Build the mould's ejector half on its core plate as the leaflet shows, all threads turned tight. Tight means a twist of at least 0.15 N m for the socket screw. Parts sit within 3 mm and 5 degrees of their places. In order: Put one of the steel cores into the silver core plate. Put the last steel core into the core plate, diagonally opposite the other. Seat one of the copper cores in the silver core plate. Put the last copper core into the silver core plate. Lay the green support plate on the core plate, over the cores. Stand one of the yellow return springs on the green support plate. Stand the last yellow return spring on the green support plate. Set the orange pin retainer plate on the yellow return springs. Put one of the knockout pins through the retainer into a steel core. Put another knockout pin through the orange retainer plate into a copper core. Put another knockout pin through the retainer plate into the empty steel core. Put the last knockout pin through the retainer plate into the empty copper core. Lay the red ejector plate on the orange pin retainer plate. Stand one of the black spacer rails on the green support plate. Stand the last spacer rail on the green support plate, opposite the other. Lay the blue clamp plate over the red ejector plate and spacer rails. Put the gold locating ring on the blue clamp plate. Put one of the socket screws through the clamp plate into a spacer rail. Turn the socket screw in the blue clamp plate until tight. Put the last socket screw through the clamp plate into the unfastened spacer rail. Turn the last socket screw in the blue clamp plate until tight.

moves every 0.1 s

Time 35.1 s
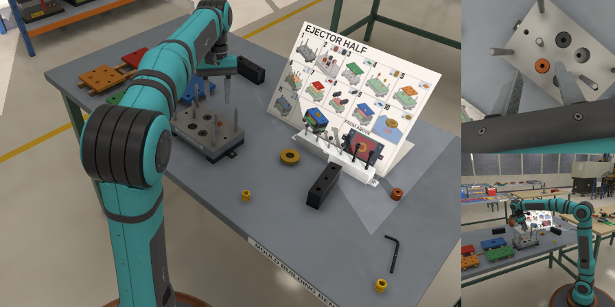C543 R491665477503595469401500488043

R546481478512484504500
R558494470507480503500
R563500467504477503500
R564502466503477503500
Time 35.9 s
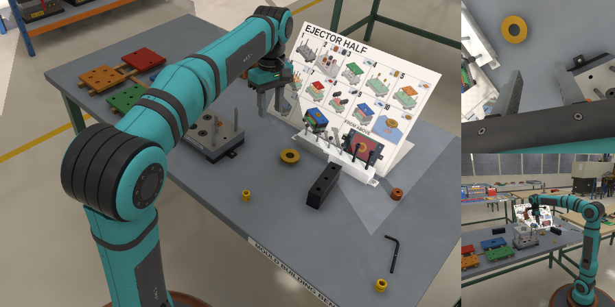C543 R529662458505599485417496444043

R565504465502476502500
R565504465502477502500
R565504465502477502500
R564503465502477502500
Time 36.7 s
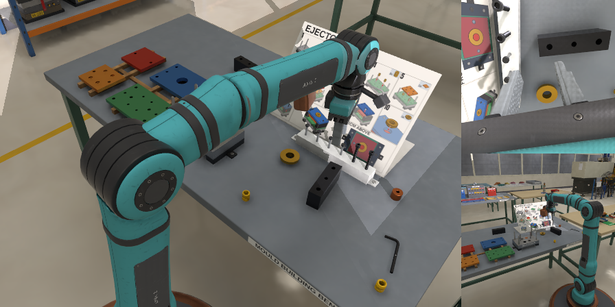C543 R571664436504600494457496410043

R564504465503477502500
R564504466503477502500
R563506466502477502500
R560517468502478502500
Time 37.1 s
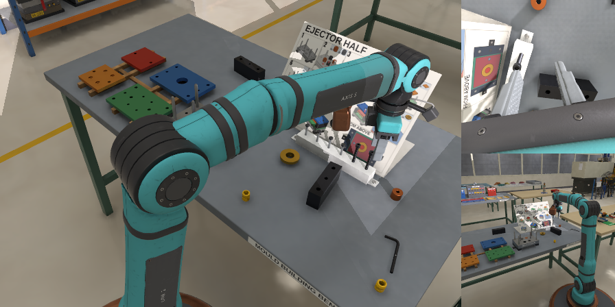C543 R592666425502600498482498402043

R553529471502480502500
R539544478501486501500
R524553486500491501500
R511551493500496500500
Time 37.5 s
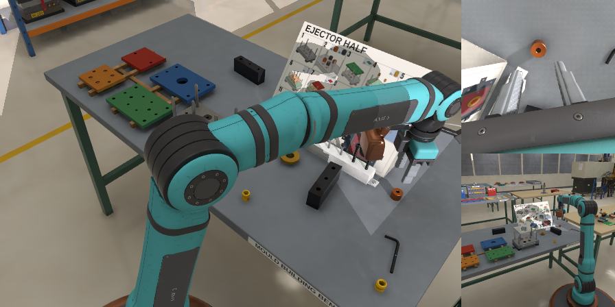C543 R607678418500600500500500400043

R504542498
R500525499
hold
hold
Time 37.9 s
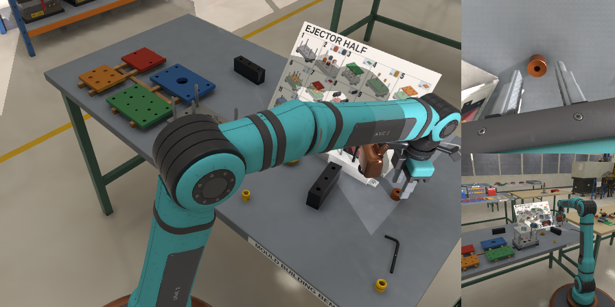C543 R608689417500600500502500400043

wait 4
R499499501
hold
hold
hold
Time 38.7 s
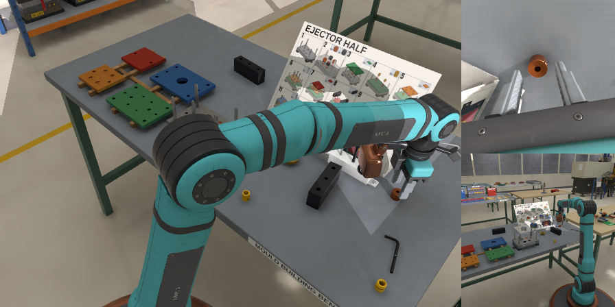C543 R608690417500600500502500400043

R499506501
R499512501
R499512501
hold
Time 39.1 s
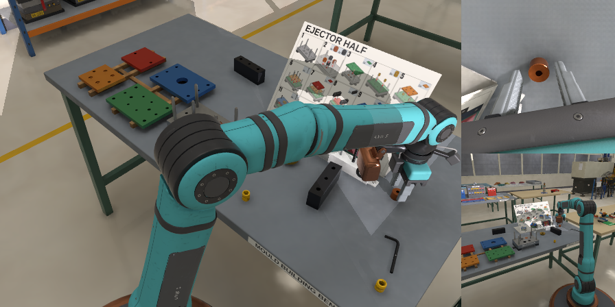C543 R608693418500600500502500400043

hold
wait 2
R499499500500500500460
R499499500500500500460
R499499500500500500460
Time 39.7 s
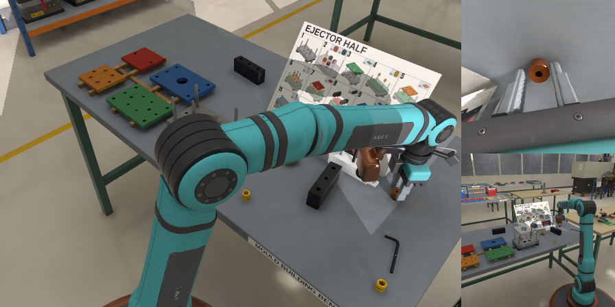C543 R608693418500600500502500400026

R499499500500500500474
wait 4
R499491499500499500500
R499477499500498500500
R499459500500497500500
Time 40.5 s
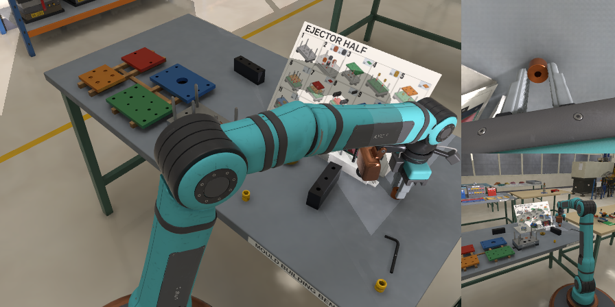C543 R608691418500600500503500400026

R498443500500496500500
R491435503500495500500
R481435507500494500500
R466445514500494500500
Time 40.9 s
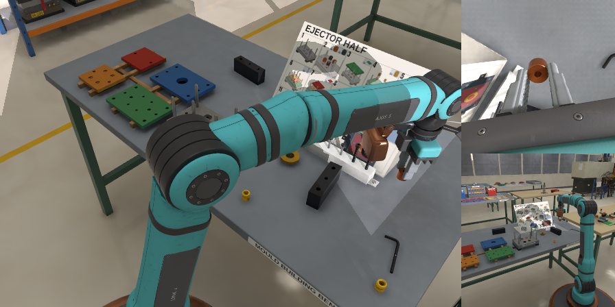C543 R606672419500600500508500400026

R452462520500494500500
R441477524500494500500
R435487526500495500500
R433493527500495500500
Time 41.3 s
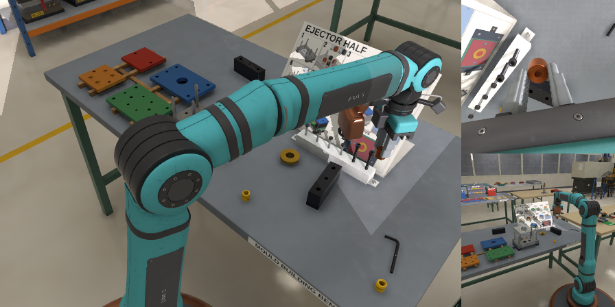C543 R589663426500600500514500401026

R433495527501495500500
R433496527501495500500
R432496527501495501500
R432496527500495501500
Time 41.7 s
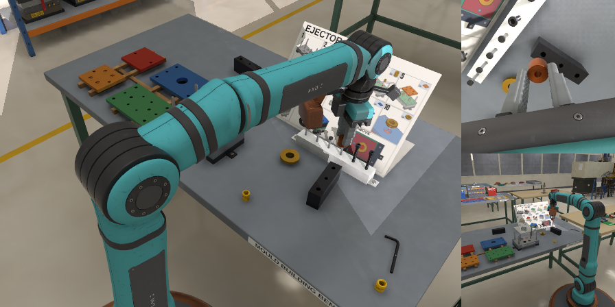C543 R570662434501600500519500402026

R432497527500495501500
R432496527500495500500
R433496527501495500500
R433496527501494501500
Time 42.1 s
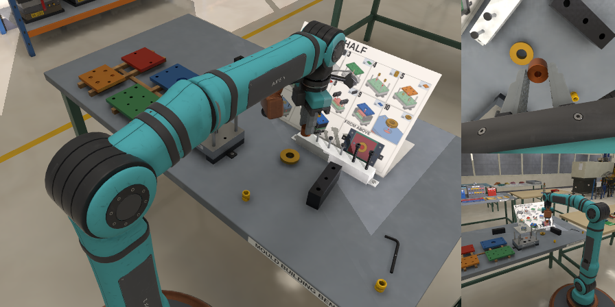C543 R548661443501600499524499403026

R433496527501494501500
R433496527500495501500
R432496527500495501500
R433497528500495501500
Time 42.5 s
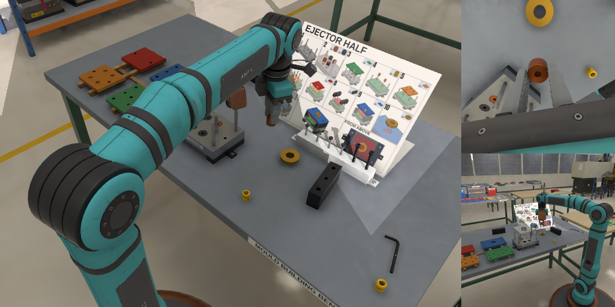C543 R523660453500600499531499405026

R432496528501495501500
R433496527501495501500
R432496527501495501500
R433496527500495501500
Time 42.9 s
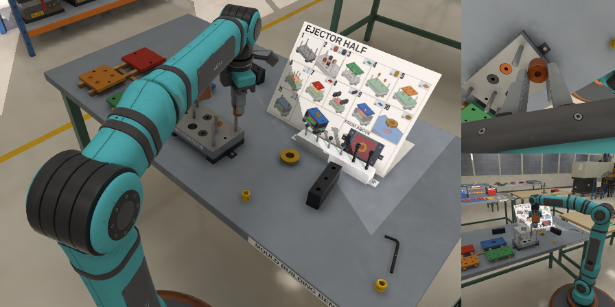C543 R504659461500600500536500407026

R432497527500494500500
R434504526500495500500
R438515525501495501500
R450531520501496501500
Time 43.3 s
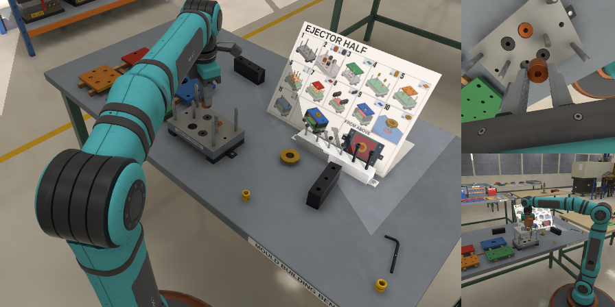C543 R480660471501600500542499409026

R466546514
R481551507
R491547502
R496533500
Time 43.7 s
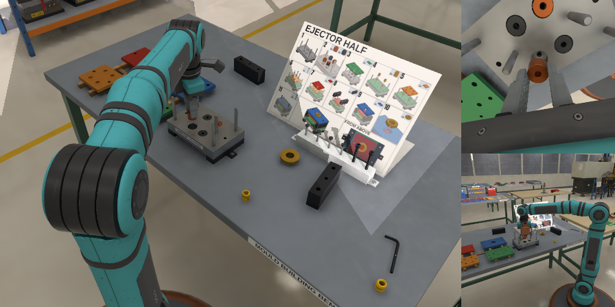C543 R471675474500600500544500410026

hold
R499506499
hold
hold
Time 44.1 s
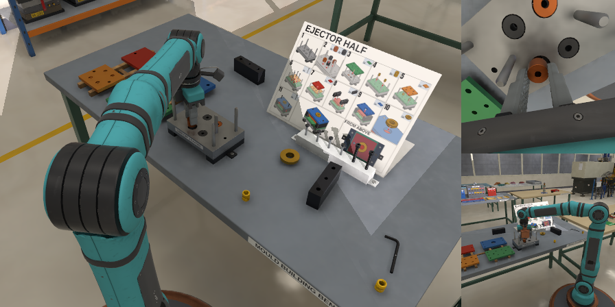C543 R471680474500600500544500410026

hold
hold
hold
hold
R501498498
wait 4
R500500498
